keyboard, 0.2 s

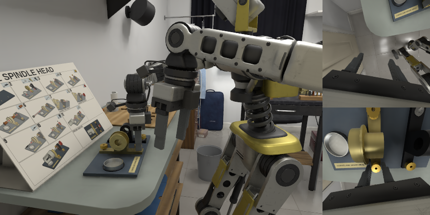R -84 327 735, 0 100 0, -11 0 99, 29. L 17 199 478, -15 99 -1, 59 10 80, 72. Base. Camera 1229, -1 26 97, 100 2 0

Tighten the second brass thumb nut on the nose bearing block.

R> q25
